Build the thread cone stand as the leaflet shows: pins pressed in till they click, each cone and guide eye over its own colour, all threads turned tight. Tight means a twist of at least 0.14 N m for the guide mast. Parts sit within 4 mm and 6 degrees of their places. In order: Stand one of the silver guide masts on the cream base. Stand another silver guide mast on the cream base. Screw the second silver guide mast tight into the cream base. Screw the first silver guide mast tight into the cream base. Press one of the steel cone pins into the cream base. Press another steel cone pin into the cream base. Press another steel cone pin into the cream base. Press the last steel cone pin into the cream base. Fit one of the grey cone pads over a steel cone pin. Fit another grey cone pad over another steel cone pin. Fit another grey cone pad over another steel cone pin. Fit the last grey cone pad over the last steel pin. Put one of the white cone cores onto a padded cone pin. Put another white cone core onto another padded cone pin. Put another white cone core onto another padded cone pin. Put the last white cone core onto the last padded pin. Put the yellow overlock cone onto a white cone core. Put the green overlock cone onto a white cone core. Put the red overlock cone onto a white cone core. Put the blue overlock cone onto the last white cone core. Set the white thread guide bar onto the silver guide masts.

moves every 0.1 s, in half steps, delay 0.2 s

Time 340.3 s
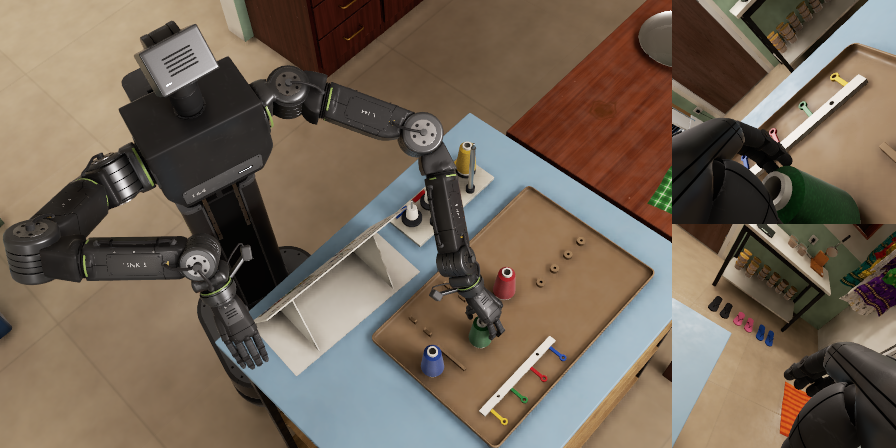C558 R423827395500600500550500413081t513490603i518589604m503590605r489590602l476588586e335776419 L540922438500600500430500571056t513495605i520426606m505427605r492466555l483467550e509838518

Lt500498500i500501500m500503500
Lt500496500i500504500m500505500
Lt500496500
Lt500496500i500504500m500505500
Lt500496500i500504500m501505500
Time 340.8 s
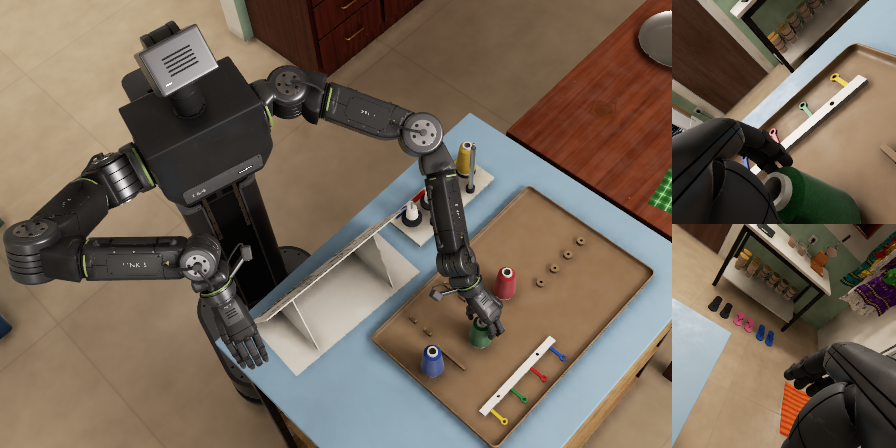C558 R423827395500600500550500413081t513490603i518589604m503590605r489590602l476588586e335776419 L540922438500600500430500571050t513492605i520429606m505431606r492466555l483467550e509837517

Lt500496500i500504500m501505500
Lt500496500i500505500m500505500
Lt500496500i500506500m500503500
Lt500501500i500506500m500500499
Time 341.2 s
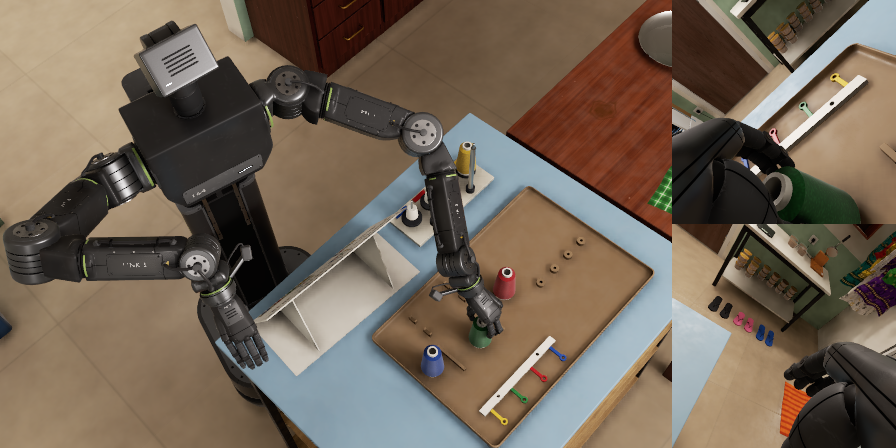C558 R423827395500600500550500413081t513490603i518589604m503590605r489590602l476588586e335776419 L540922438500600500430500571041t513488605i520434606m506435606r492466555l483467550e509837517

Li500504500
Lt500493499i499503499m500505499
Lt501484498i499505499m500508499r500500498l500500498
L499494504t501487498i499504499m500506499
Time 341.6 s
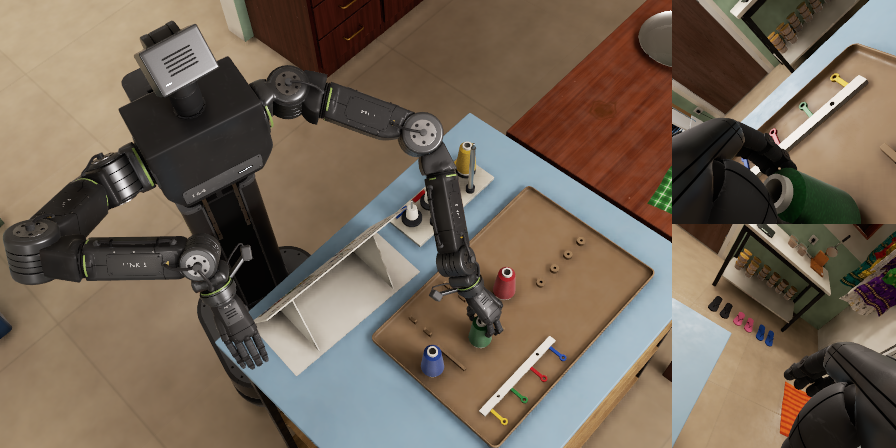C558 R423827395500600500550500413081t513490603i518589604m503590605r489590602l476588586e335776419 L540922438500600500430500571039t512488605i520437606m505437605r492466555l483467550e509837517

L498472506t501487498i499505499r500500497
L497448514t501487498i499506499m500507498l501500498
L495432543i499507499r500500498
L492430576500498500500t501486498r500500498l501500498
L489444607t501484497i499508498m499509497r500500498l500500498
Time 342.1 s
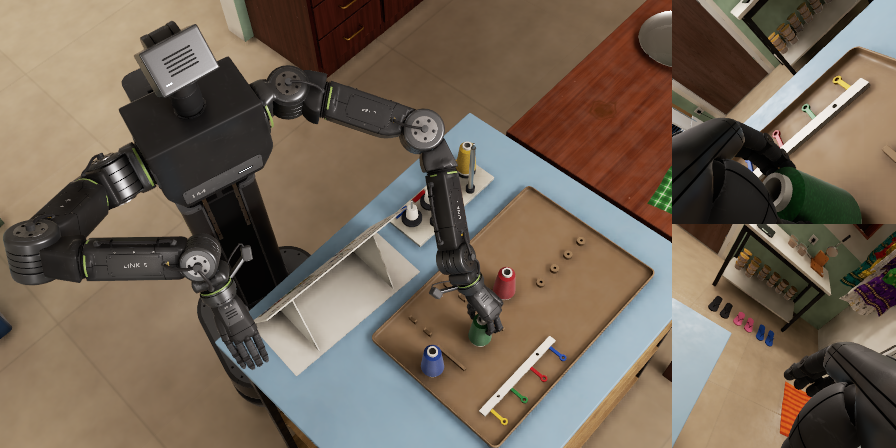C558 R424827395500600500550500413081t513490603i518589604m503590605r489590602l476588586e335776419 L540917439500600500430500571037t513487604i520437605m506437605r492467552l483467547e511834522

L488458621500496500500t501482496i499509498r500500498l500500498
L488470627r500500498l500500498
L485472629501496503500r500499498
L485474629501496503500l500499499
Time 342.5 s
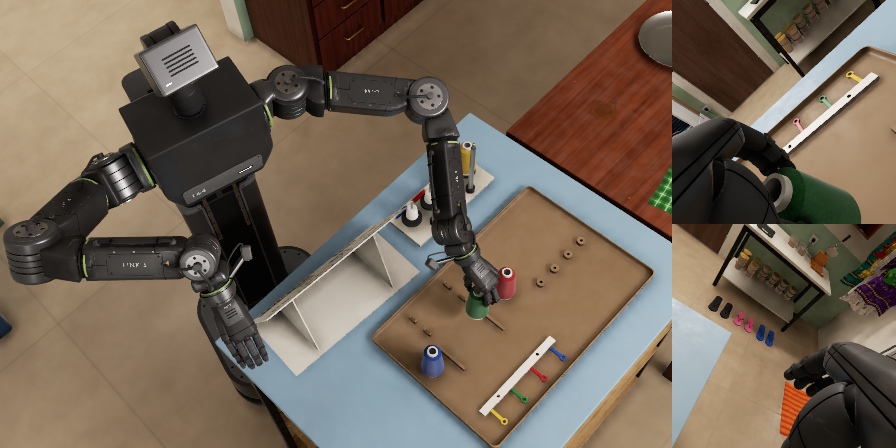C558 R423827395500600500550500413081t513490603i518589604m503590605r489590602l476588586e335776419 L539908454501600499429501570037t513487604i520437605m505437605r492467550l483467545e514829538

L484474631501496503500
L486474631502496501500
L486472631500496500500t501482497r499499499l500499499
L486474631500494500500
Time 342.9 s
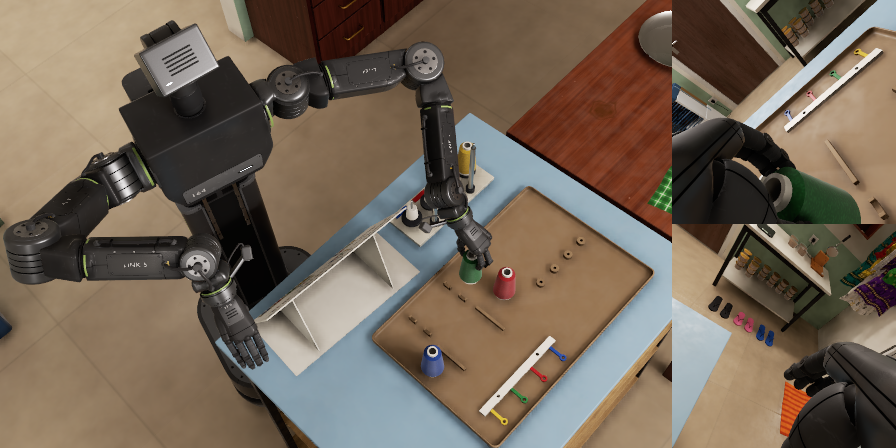C558 R424827395500600500550500413081t513490603i518589604m503590605r489590602l476588586e335776419 L537903479500600499427501569037t513487604i520437605m505437605r492466548l482466544e510821563

L484474631e445458603
L484474631501496503500e435460597
L485472629501496503500
L486474631501496503500
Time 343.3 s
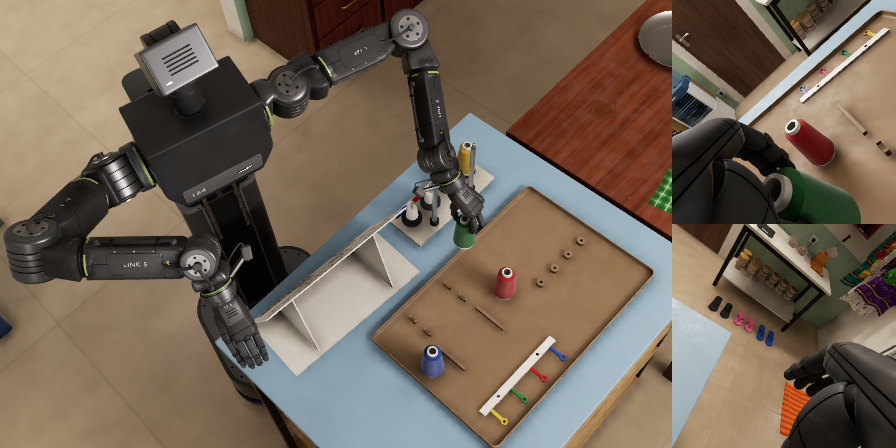C558 R424827395500600500550500413081t513490603i518589604m503590605r489590602l476588586e335776419 L535899501501600499425501567037t512487604i520437605m505437605r491465547l482465543e500814582

L486474631500496500500
L486474631500496500500
L485472629500496500500
L487474623502496501500
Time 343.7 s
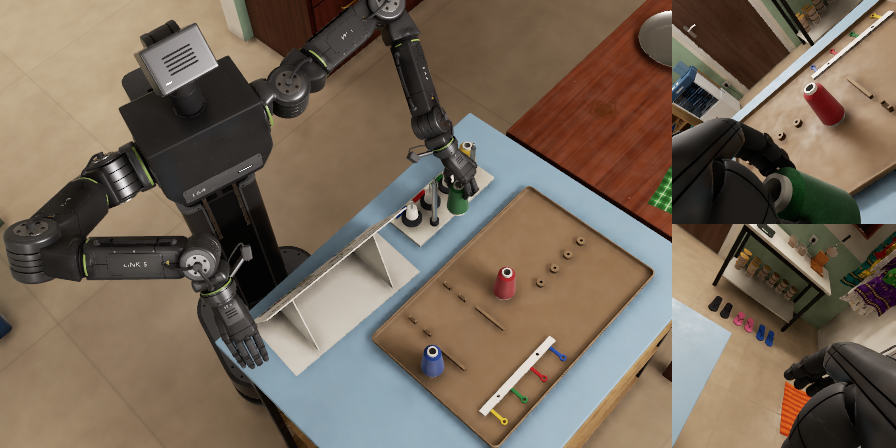C558 R424827395500600500550500413081t513490603i518589604m503590605r489590602l476588586e335776419 L532895524500600499424501565037t512487604i520437605m505437605r491465547l482465543e486805595

L489478613
L489496588
L493512559500498500500
L495516530
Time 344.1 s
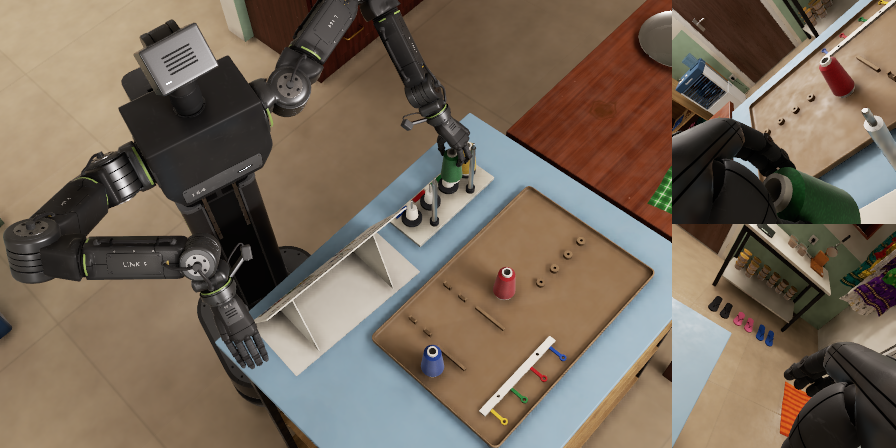C558 R423827395500600500550500413081t513490603i518589604m503590605r489590602l476588586e336776419 L530891544500600500423500563037t512487604i520437605m505437605r491465547l482465543e476794599

hold
L496502505
hold
hold
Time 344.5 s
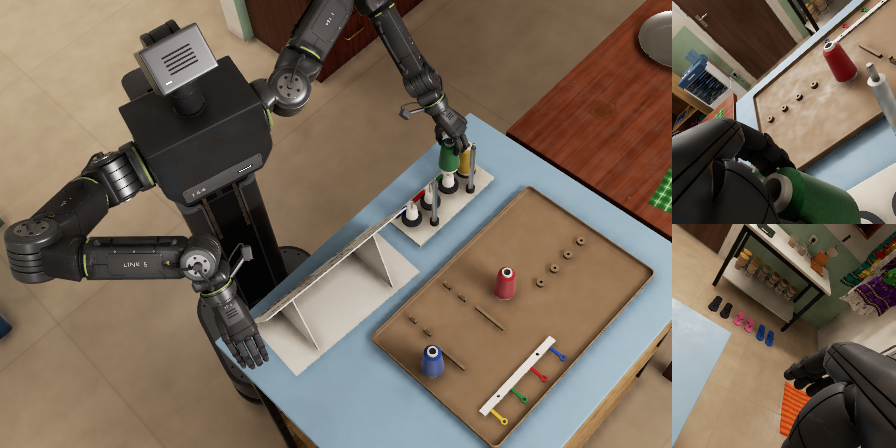C558 R424827395500600500550500413081t513490603i518589604m503590605r489590602l476588586e336776419 L530893550500600499422500563037t512487604i520437605m505437605r491465547l482465543e475795600

hold
hold
L499522502
L499546504
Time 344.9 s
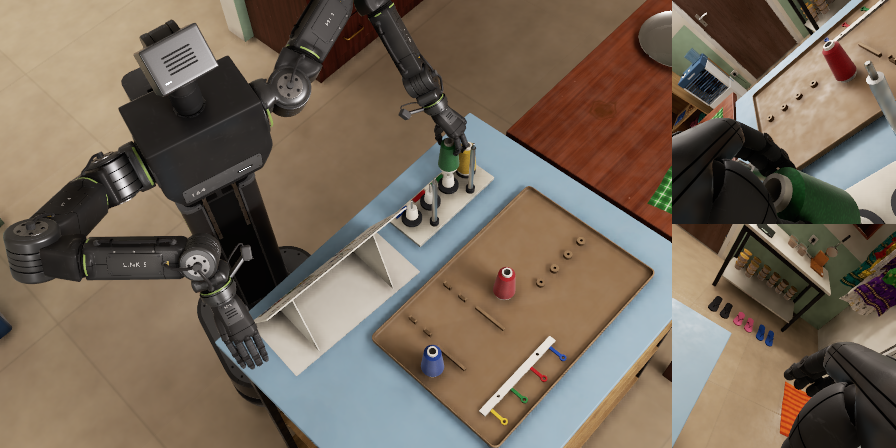C558 R423827395500600500550500413081t513490603i518589604m503590605r489590602l476588586e336776419 L530893550500600499422500563037t512487604i520437605m505437605r491465547l482465543e475795600

L497572501
L497582501
L498576499
L496560499
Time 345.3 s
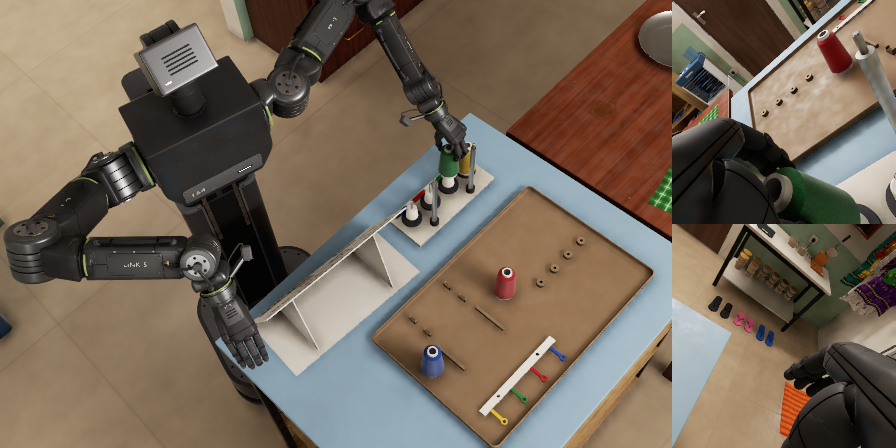C558 R424827395500600500550500413081t513490603i518589604m503590605r489590602l476588586e336776419 L530904550500600499422500563037t512487604i520437605m505437605r491465547l482465543e476807602

L496542501t500482497r500499499l500499500
L496528501
L497516501
hold
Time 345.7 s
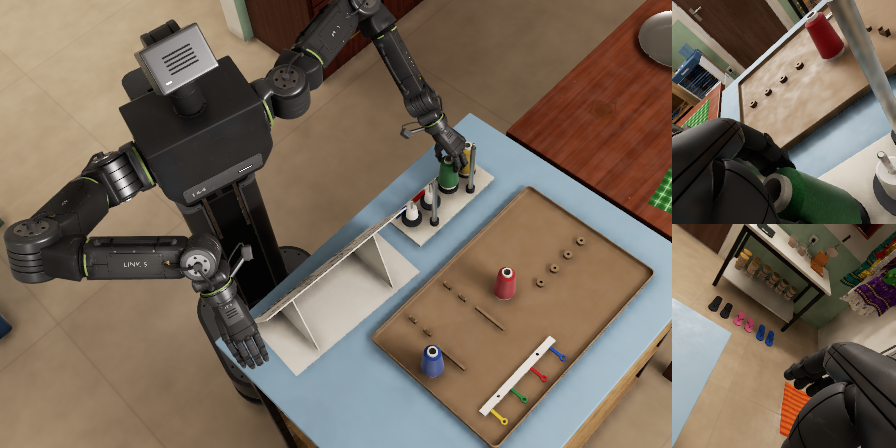C558 R424827395500600500550500413081t513490603i518589604m503590605r489590602l476588586e335776419 L530913550500600499422500563037t512487604i520437605m505437605r491464547l482465543e477816603

hold
hold
hold
Lt501486498i499506499m500507498
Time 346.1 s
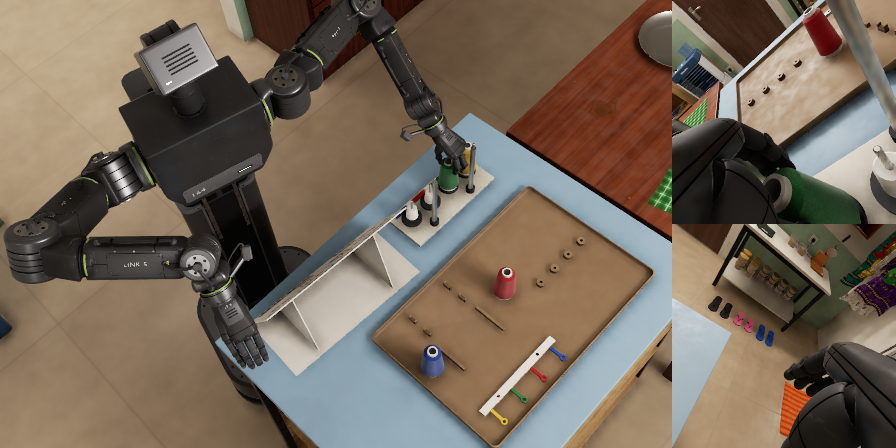C558 R424827395500600500550500413081t513490603i518589604m503590605r489590602l476588586e336776419 L530914550500600499422500563037t511487604i520437605m505437605r491464547l482464543e477817603

Lt500495500i500502500m500502500
Lt500501500i500499500m500499500
Lt500501500i500499500m500499500
Lt500502500i500498500m500498500
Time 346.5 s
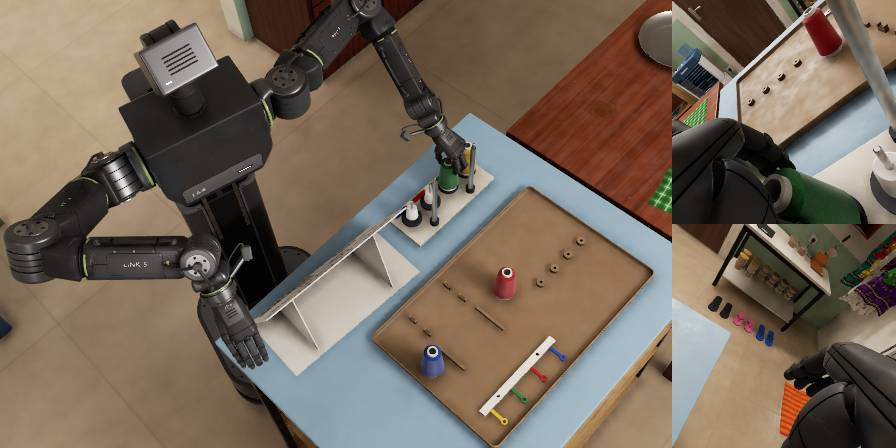C558 R424827395500600500550500413081t513490603i518589604m503590605r489590602l476588586e336776419 L530914550500600499422500563040t511488605i520436605m505436605r491464547l482464543e477817603

Lt500502500i500498500m500498500
Lt500505500i500494500m500494500r500501501l500501501
Lt501506500i500492500m500492500r500502503l500500502
Li500493500r500501505l500501503
Ll501502505
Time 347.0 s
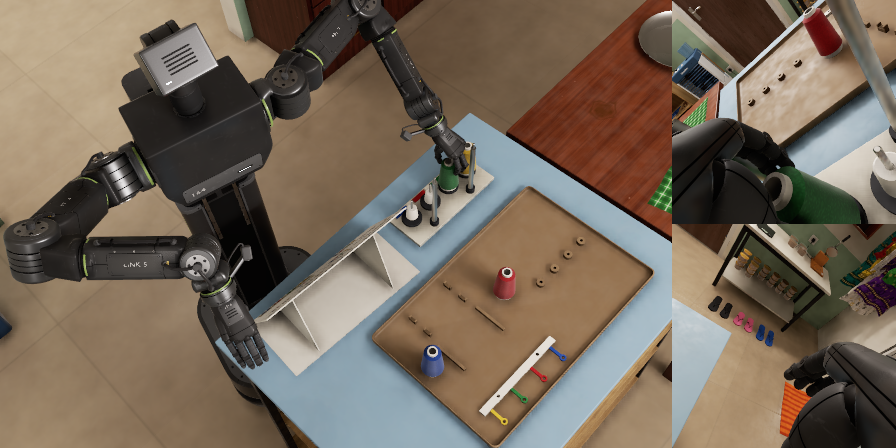C558 R424827395500600500550500413081t513490603i518589604m503590605r489590602l476588586e336776419 L530914550500600499422500563047t511492605i520432605m505432605r492465547l482465543e477817603

Lr500500502
Lr500500503l500500502
L497494501l500500501
L497470501m501499500l500500501
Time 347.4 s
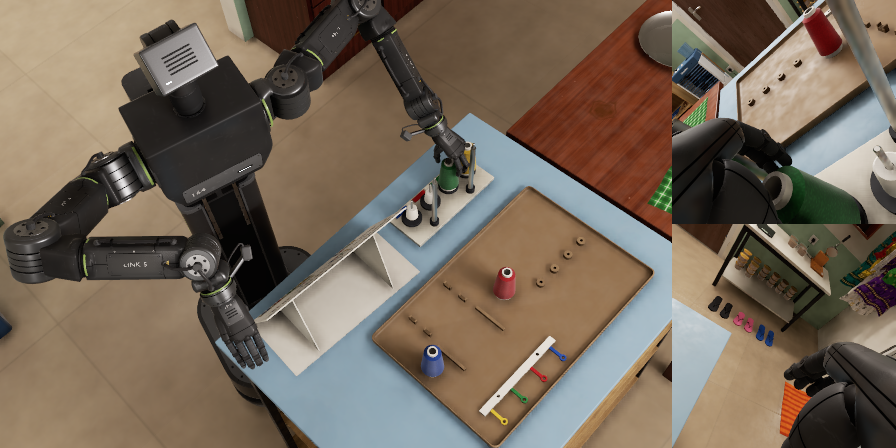C558 R424827395500600500550500413081t513490603i518589604m503590605r489590602l476588586e336776419 L530914550500600499422500563056t512495605i520427605m505427605r492466552l482467548e477817603

L496442499r500500502
L493410489
L491390473l500500501
L485386448500498500500
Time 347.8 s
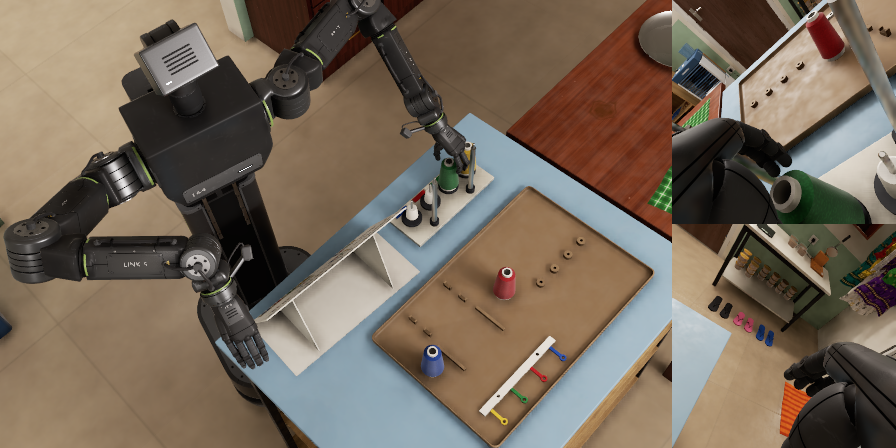C558 R424827395500600500550500413081t513490603i518589604m503590605r489590602l476588586e336776419 L530908550500600500422500563056t512496605i520427605m506426605r492466555l482467549e476809603

L482394425
L488408404e516466480
L501424392e535490474
L518442381500498500500e557514466
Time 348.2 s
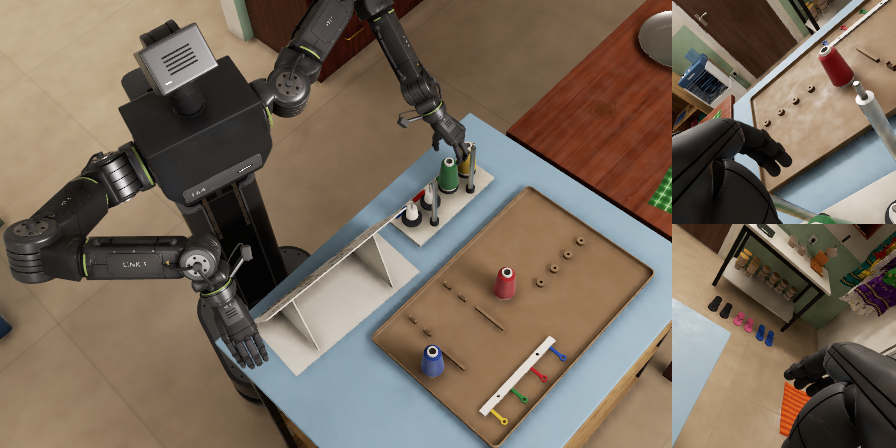C558 R423827395500600500549500413081t513490603i518589604m503590605r489590602l476588586e336776419 L528890541500600500421500562057t512496605i520427605m506426605r492466555l482467550e476796600

L533456380e572532454
L543468377
L552474376498498499500
L555482378
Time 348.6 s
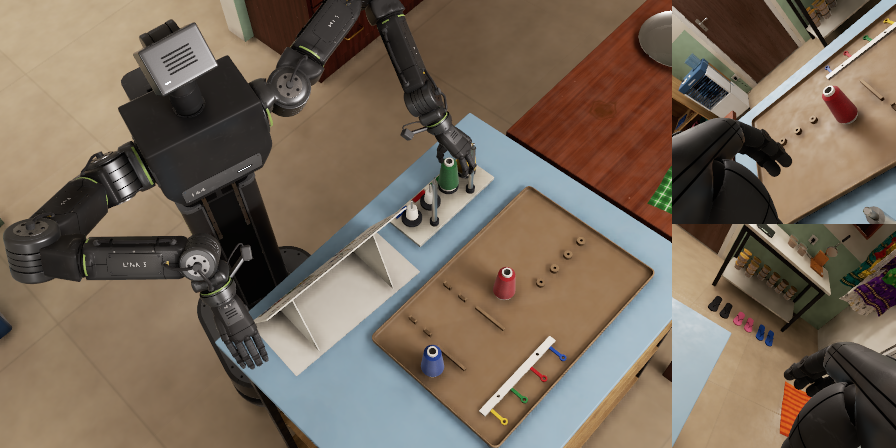C558 R423827395500600500550500413081t513490603i518589604m503590605r489590602l476588586e336776419 L532880520500600500421499561057t512496605i520427605m506426605r492466555l482467550e488800593

L559486379498498499500
L563492380
L563500380499498497500
L561518384
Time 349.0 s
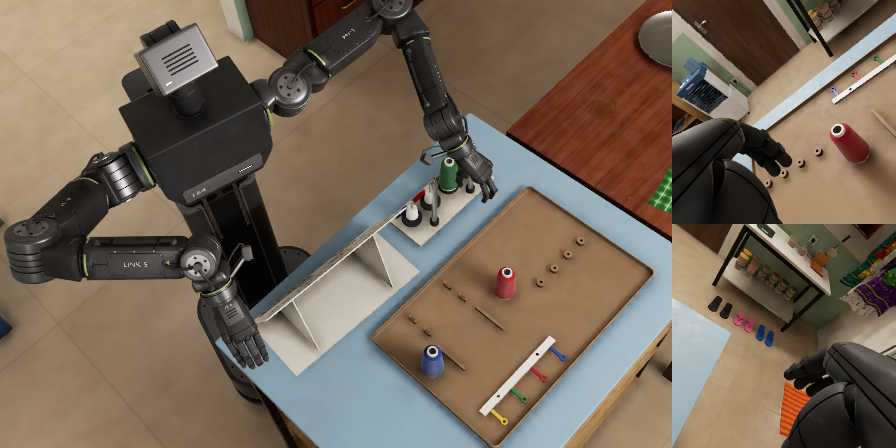C558 R424827395500600500550500413081t513490603i518589604m503590605r489590602l476588586e335776419 L542877499499600500420499560057t512496605i520427605m506426605r492466555l482467550e502810579

L559540392499498497500
L549568407
L539592427499498497500
L526610452e514552422
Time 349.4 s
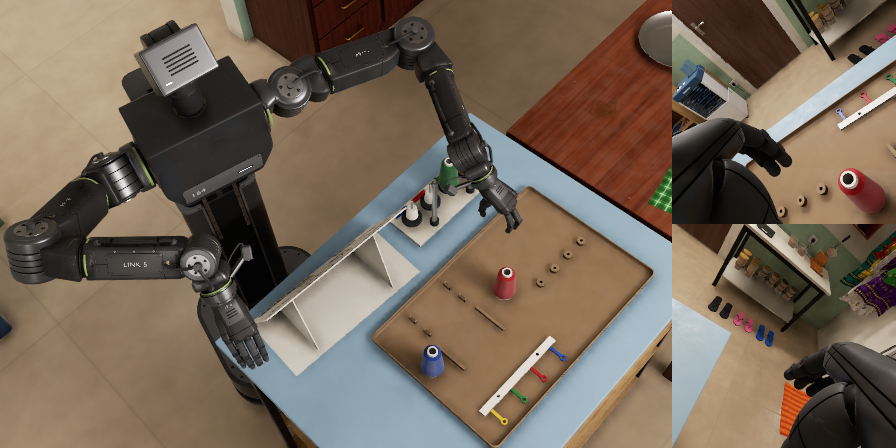C558 R424827395500600500550500413081t513490603i518589604m503590605r489590602l476588586e335776419 L554881479498600500420499560057t512496605i520427605m506426605r492466555l482467550e511822561

L514614473499498496500
L506600489
L501578498
L499546502
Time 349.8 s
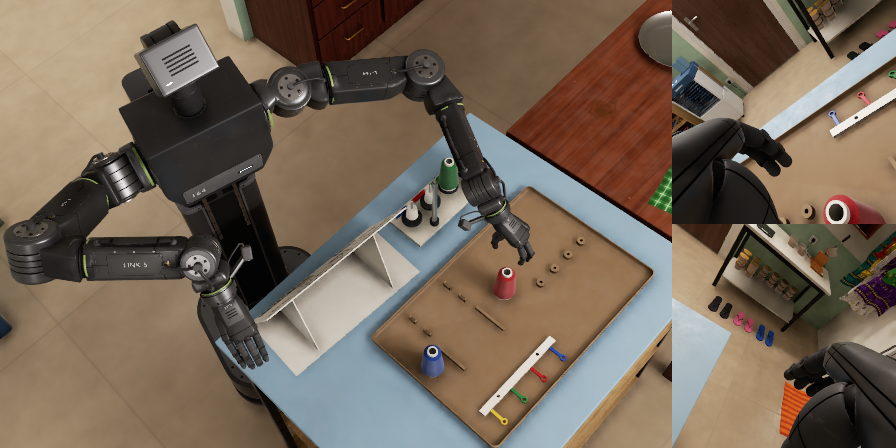C558 R424827395500600500550500413081t513490603i518589604m503590605r489590602l476588586e335776419 L558900470498600500419499559057t512496605i520427605m506426605r492466555l482467550e512830549

hold
hold
hold
hold
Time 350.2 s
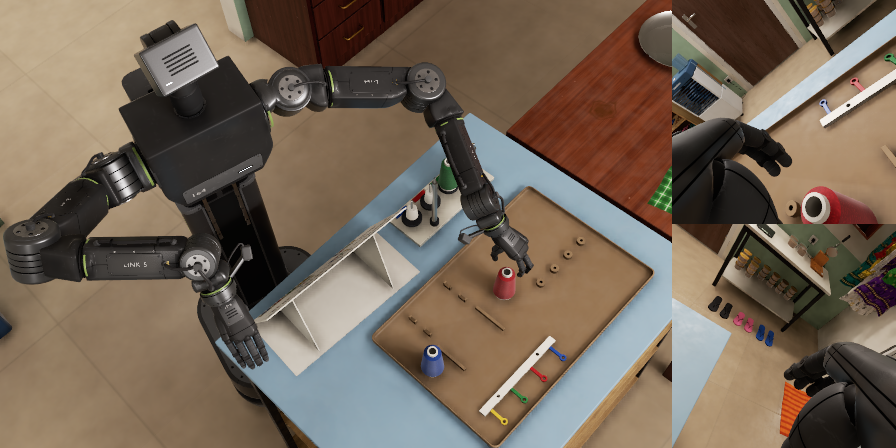C558 R424827395500600500550500413081t513490603i518589604m503590605r489590602l476588586e335776419 L558908470499600500419500559057t512496605i520427605m506426605r492466555l482467550e512833547

L497516501
L498534499
L498552499
L498560499
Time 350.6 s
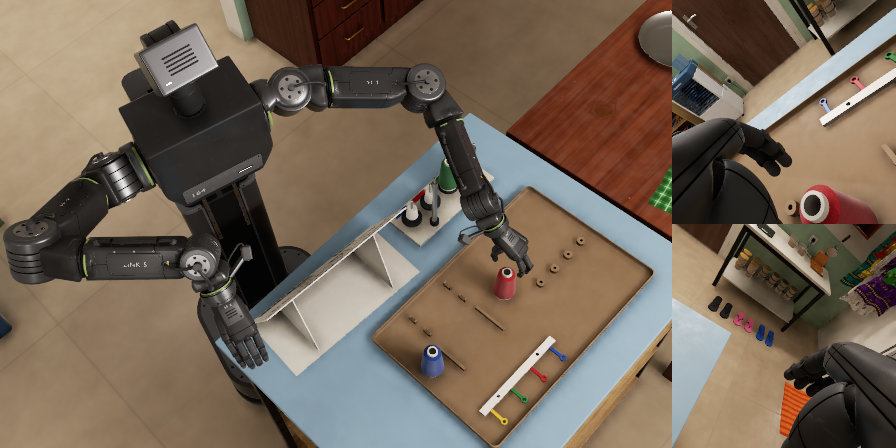C558 R423827395500600500550500413081t513490603i518589604m503590605r489590602l476588586e335776419 L559911470500600500419500559057t512496605i520427605m506426605r492466555l482467550e512834546

L497554501
L497544501
L496524501
L497510501
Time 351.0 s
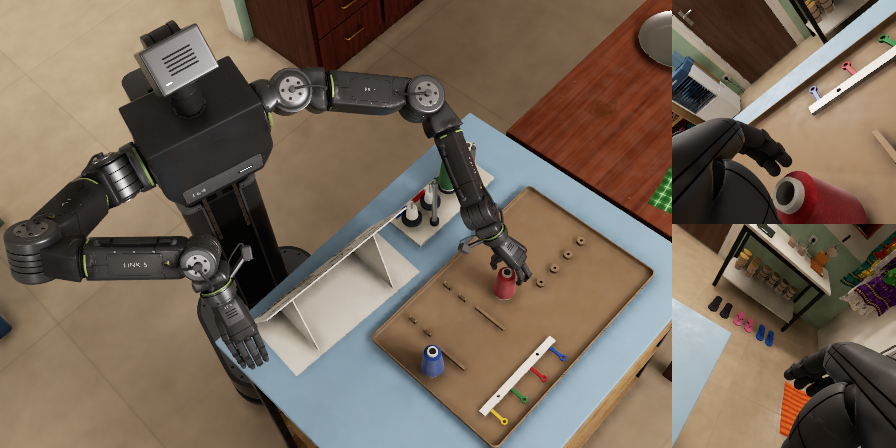C558 R424827395500600500550500413081t513490603i518589604m503590605r489590602l476588586e335776419 L559920470499600500419500559057t512496605i520427605m506426605r492466555l482467550e511839543

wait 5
L496496501
hold
hold
hold
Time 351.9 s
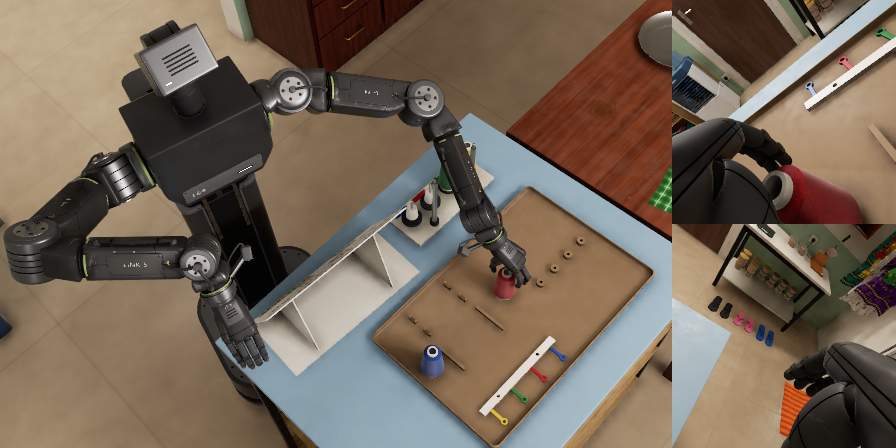C558 R424827395500600500550500413081t513490603i518589604m503590605r489590602l476588586e335776419 L558922470500600500419500559057t512496605i520427605m506426605r492466555l482467550e511840542

Lt500498500i500503500m500503500
Lt500496500i500505500m500505500
hold
Lt500496500i500505500m500505500
Lt500496500i500505500m500505500
Li500505500m500505500
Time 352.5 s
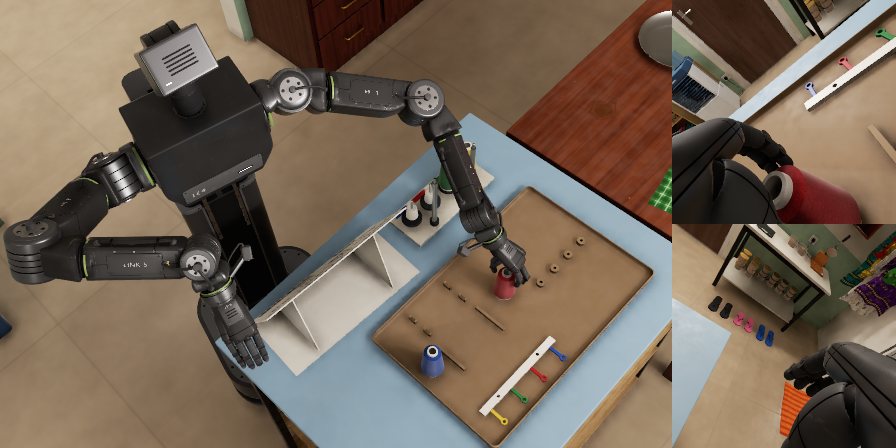C558 R424827395500600500550500413081t513490603i518589604m503590605r489590602l476588586e335776419 L558922470500600500419500559049t512492605i520431605m506431605r492466555l482467550e511840542

Lt500496500i500505500m500505500
Lt500496500i500505500m500505500
Lt500500499i500501500m500505500
Lt501494499i500503499m500502499
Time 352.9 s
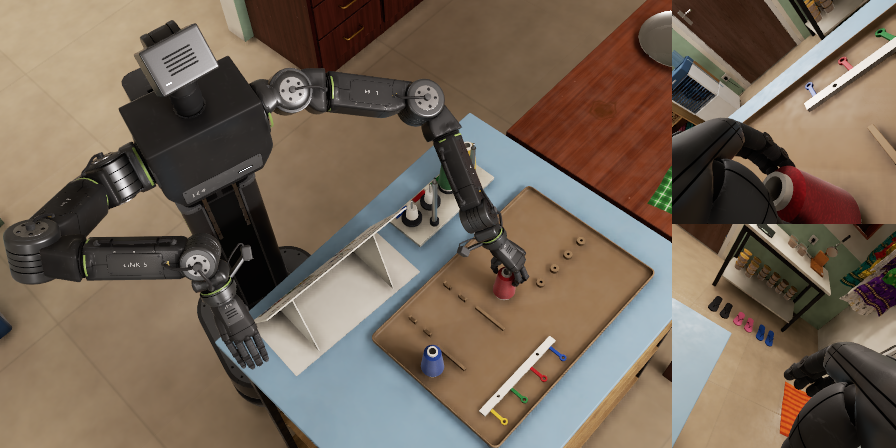C558 R424827395500600500550500413081t513490603i518589604m503590605r489590602l476588586e335776419 L558922470500600500419500559040t512489605i520436605m506436605r492466555l482467550e511840542

Lt501486498i499505499m499504498r500500498l501500498
Lt501480497i499508499m499507498
L497494501t501482497i499508499r500500498
L502472507t501482497i499511498m500510498r500500498l501500498
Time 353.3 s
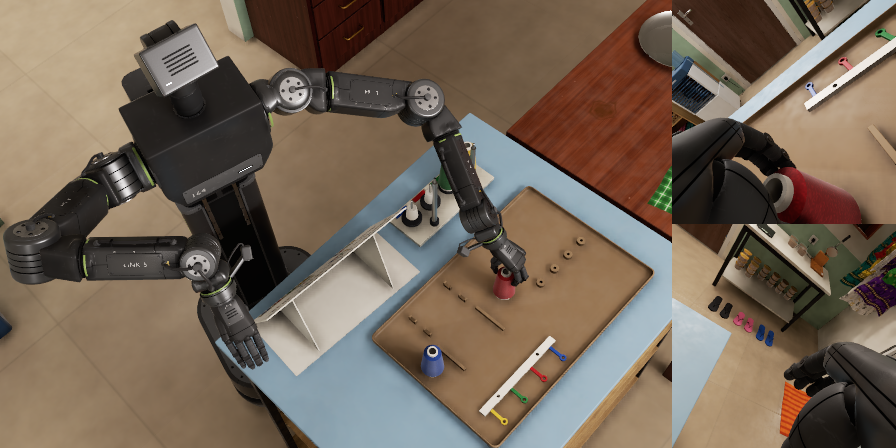C558 R424827395500600500550500413081t513490603i518589604m503590605r489590602l476588586e335776419 L559922470500600500419500559038t513487604i520437605m505437605r492466554l482467549e511840542

L506446517r500500498
L519420541m500510497r500500498l500500498
L529406562r500500498l500500498
L533398578
